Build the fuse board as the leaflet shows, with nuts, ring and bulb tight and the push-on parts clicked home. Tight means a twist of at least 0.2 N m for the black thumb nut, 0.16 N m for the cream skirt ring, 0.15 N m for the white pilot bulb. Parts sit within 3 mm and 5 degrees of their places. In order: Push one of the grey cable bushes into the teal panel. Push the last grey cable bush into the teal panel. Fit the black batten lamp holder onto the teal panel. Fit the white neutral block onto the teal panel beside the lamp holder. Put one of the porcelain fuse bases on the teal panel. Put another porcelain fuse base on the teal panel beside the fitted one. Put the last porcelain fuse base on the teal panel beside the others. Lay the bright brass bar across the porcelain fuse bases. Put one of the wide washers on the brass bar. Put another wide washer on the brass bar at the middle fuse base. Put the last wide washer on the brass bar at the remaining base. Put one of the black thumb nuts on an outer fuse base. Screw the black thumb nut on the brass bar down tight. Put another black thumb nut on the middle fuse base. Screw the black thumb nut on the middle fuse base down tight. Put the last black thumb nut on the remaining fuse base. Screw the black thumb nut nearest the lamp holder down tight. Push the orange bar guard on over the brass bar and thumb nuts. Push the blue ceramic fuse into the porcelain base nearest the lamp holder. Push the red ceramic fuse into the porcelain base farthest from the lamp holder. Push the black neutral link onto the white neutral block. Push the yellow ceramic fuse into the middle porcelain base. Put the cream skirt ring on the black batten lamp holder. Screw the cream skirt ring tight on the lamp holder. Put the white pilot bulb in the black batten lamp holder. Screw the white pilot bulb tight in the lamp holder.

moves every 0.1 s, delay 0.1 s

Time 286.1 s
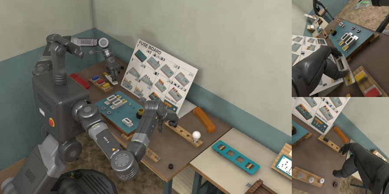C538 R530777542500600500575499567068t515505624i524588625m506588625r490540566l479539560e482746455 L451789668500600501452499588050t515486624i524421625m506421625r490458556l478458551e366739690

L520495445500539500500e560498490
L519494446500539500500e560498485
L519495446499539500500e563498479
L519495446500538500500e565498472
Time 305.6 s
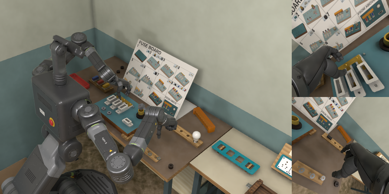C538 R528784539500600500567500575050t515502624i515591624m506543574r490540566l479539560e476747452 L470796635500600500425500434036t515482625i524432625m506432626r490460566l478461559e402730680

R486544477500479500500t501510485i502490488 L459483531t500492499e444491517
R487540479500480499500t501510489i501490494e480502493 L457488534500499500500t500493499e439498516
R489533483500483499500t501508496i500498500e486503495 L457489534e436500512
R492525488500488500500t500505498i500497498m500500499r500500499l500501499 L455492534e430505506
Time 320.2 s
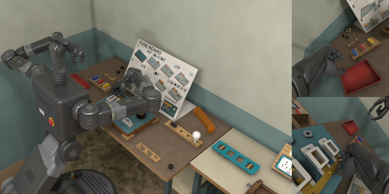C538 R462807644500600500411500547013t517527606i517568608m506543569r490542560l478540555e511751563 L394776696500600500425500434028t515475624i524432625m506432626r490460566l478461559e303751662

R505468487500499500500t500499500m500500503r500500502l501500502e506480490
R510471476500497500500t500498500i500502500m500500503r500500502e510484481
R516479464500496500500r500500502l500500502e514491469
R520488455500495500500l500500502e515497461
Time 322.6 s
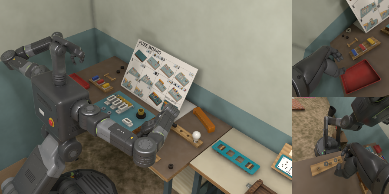C538 R508800537500600501400500506017t517525606i517570608m506543574r490540566l479539559e501746471 L394776695500600500425500434028t515475624i524432625m506432626r490460566l478461559e303752661

R504521495
R502514499
R500506501
hold
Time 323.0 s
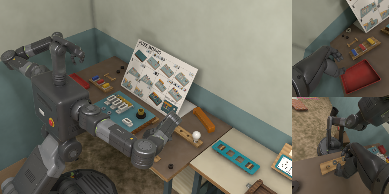C538 R510808533500600500400500504017t517525606i517570608m506543574r490540566l479539559e501746471 L394776696500600500425500434028t515475624i524432625m506432626r490460566l478461559e303752661

R500500500
hold
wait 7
R501500502
hold
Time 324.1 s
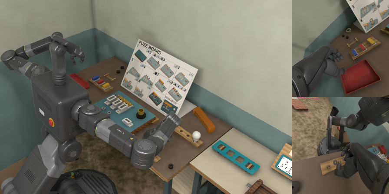C538 R510809533500600500400500504017t517525606i517570608m506543574r490540566l479539559e501746471 L394776696500600500425500434028t515475624i524432625m506432626r490460566l478461559e303752661

hold
hold
R500506501
R500514501501501500500
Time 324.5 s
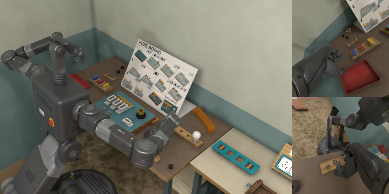C538 R510809534500600500400500504017t517525606i517570608m506543574r490540566l479539559e501747471 L394776696500600500425500434028t515475624i524432625m506432626r490460566l478461559e303752661

R500518501
R500518500
R500515500
R500512500
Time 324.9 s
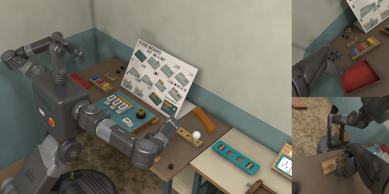C538 R510816534500600500400500505017t517525606i517570608m506543574r490540566l479539559e501748472 L394776696500600500425500434028t515475624i524432625m506432626r490460566l478461559e303752661

R501509500
R501506500
R500503501
Ri499500500
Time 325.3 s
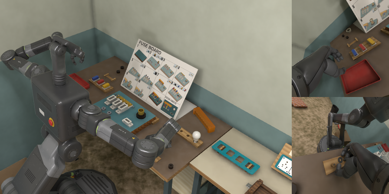C538 R510820534500600501400500505017t517525606i518570607m506543574r490540566l479539559e502748472 L394776696500600500425500434028t515475624i524432625m506432626r490460566l478461559e303751661

hold
Rt499500500i499500501
hold
Rt500505500i500496501
R501502500500501500500
R501501500i501496501
Ri500496501
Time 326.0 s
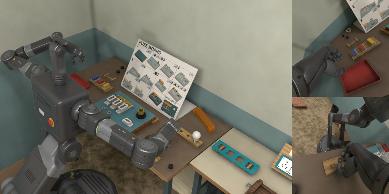C538 R509820534500600501400500505013t517528606i517568607m506543574r490540566l479539559e502748472 L393776696500600500425500434028t515475624i524432625m506432626r490460566l478461559e303752661

R502502500500499500500i500496501
Rt500501500i500496500
Rt500502501i500496501
R501501500t500503501i500496501
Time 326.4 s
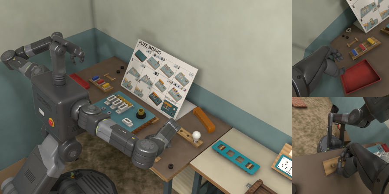C538 R509820534500600501400500504008t517530606i518563607m506543574r490540566l479539559e502748472 L394776696500600500425500434028t515475624i524432625m506432626r490460566l478461559e303752661

Rt500501500i500501500
Rt500502499i500498499m500500499r500500499
Rt501505497i501495497m500500497r500500497l501501498
Rt501506497i501493497
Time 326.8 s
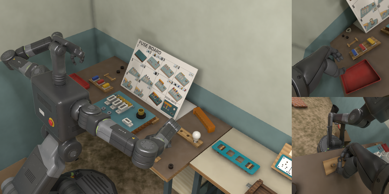C538 R510820534500600501400500504007t517531606i518563607m506543574r490540565l479539559e502748472 L394776696500600500425500434028t515475624i524432625m506432626r490460566l478461559e303752661

Rm500500497r500500497l501500497
Rt500507497i501492497m500500497r500500497l500500498
Rm500500497l500500498
Rm500500497r500500497l500500498
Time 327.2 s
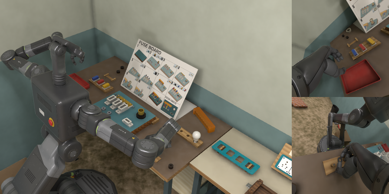C538 R509820534500600501400500504007t518531606i518563607m506543569r490540561l479540556e502748472 L394776696500600500425500434028t515475624i524432625m506432626r490460566l478461559e303752661

hold
R501499500m500500497r500501497l501501498
R501497500t500506498i501494498m500500497l501501498
R501493501t500505498m500500497r500501498l500501498
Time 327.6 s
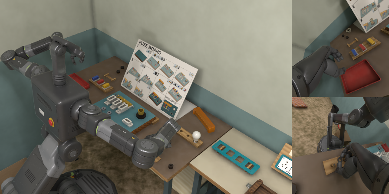C538 R510819534500600501400500504007t517531606i518562607m506543566r490541558l479540553e502748472 L394776696500600500425500434028t515475624i524432625m506432626r490460566l478461559e303752661

R500486501i501495498m500501498r500501498
R499479502t500503499i500497499l500501499
R498474506t500502499i500498499m500501501r500501501l500500501
R496472513m500500503r500500502
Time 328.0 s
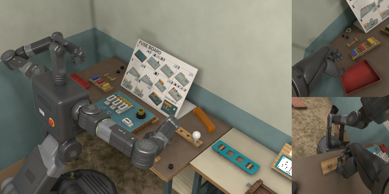C538 R509813534500600501400500505007t517531607i518562608m506544564r490542557l478541552e501747472 L394776695500600500425500434028t515475624i524432625m506432626r490460566l478461559e303752661

R492474523499501500500r500500503l501499502
R488479531m500499502l501499502
R485485538
R484490542500501501500
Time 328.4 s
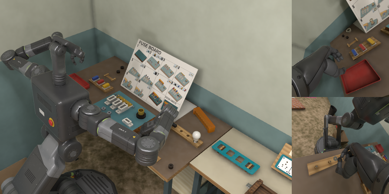C538 R506803544500600500400500505007t517531607i518562608m506544567r490542560l479540554e504747475 L394776695500600500425500434028t515475624i524432625m506432626r490460566l478461559e303751661

R484493544
R483494544500502500500e518501533
R483495544
R483494543501501500500
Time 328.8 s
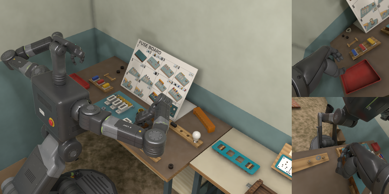C538 R499800563500600499400500507007t517531607i518562608m506544567r490542560l479540554e512749488 L394776696500600500425500434028t515475624i524432625m506432626r490460566l478461559e303751661

R483494543501501500500
R483494543
R484495543501501500500e510499542
R484495543501502500500
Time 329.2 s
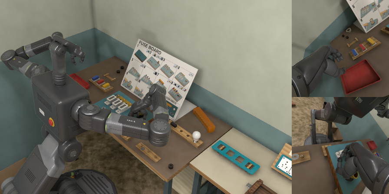C538 R492798581500600499400500508007t517531607i518562608m506544567r490542560l479540554e518750505 L394776696500600500425500434028t515475624i524432625m506432626r490460566l478461559e303751661

R483495543
R483494543500501500500
R483494543500501500500
R483494543e498497543
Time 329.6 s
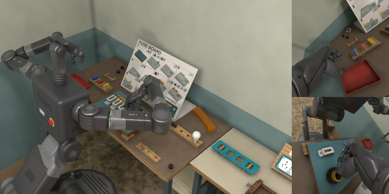C538 R486797597500600499400500510007t517531607i518562608m506544567r490542560l479540554e521750523 L394776696500600500425500434028t515475624i524432625m506432626r490460566l478461559e303752662

R483495543501501500500e495496543
R483495543501502500500e493496542
R483496542i501496499m500500501e490498543
R483497542t500503499e488499542
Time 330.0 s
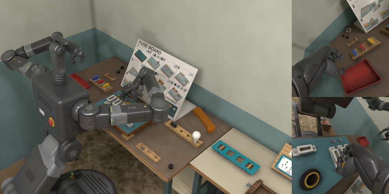C538 R478795617500600499401500512007t517531607i518562608m506544567r490542560l479540554e519749541 L394776696500600500425500434028t515475624i524432625m506432626r490460566l478461559e303751661

R485501538501501500500e487501538
R488508532t500503498m500500499e487504531
R492515521l500500499
R495519510i500497499
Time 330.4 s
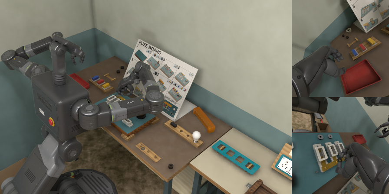C538 R473796633500600499401500513007t517531607i518562608m506544567r490542560l479540554e514749557 L394776696500600500425500434028t515475624i524432625m506432626r490460566l478461559e303751662

R498518502t500502499i500497498m500500501l500501500
R500513500l500500501
R500507499
hold
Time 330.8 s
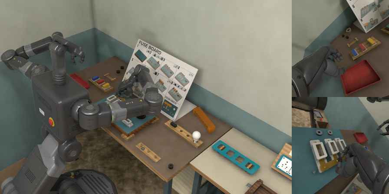C538 R472803635500600500401500513007t517531607i518562608m506544568r490542560l478540554e513753560 L394776696500600500425500434028t515475624i524432625m506432626r490460566l478461559e303751662

hold
hold
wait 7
R500499497
hold
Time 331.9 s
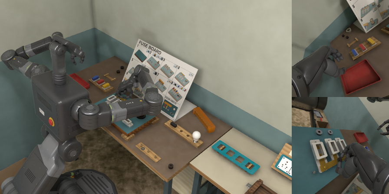C538 R472804635500600500401500513007t517531607i518562608m506544568r490542560l478540555e513754560 L394776696500600500425500434028t515475624i524432625m506432626r490460566l478461559e303751662

hold
hold
R499500499
R498501499
hold
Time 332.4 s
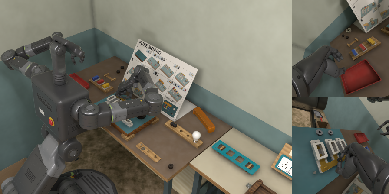C538 R472804634500600500401500513007t517531607i518562608m506544568r490542560l478540555e513754560 L394776696500600500425500434028t515475624i524432625m506432626r490460566l478461559e303751662

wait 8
R500500500
R500501501
R500501501
R500502500
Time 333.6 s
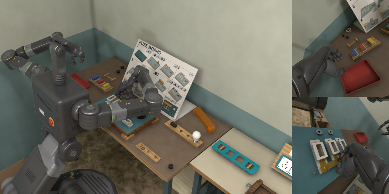C538 R471804635500600500401500513007t517531607i518562608m506544568r490542560l478540555e512754560 L394776696500600500425500434028t515475624i524432625m506432626r490460566l478461559e303751662

R500502499
R500503499
R500502499
R500503499
